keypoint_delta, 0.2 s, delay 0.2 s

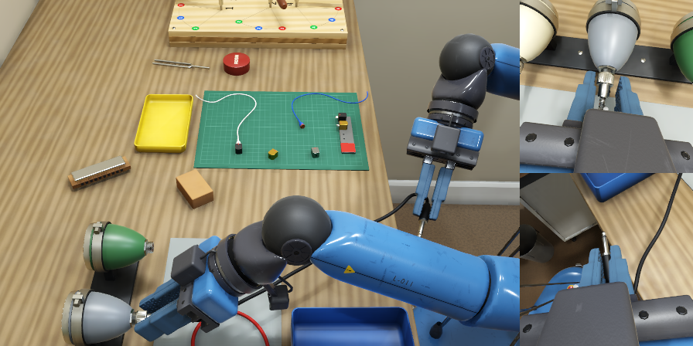R 237 626 568, -27 64 -71, -93 0 36, 11. L -130 637 399, -77 63 -9, 0 14 99, 27. Base. Camera 709, 0 70 72, 100 0 0

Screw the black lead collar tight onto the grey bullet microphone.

R500500500490500504511500496 L498515441503434610503505629 B500500500
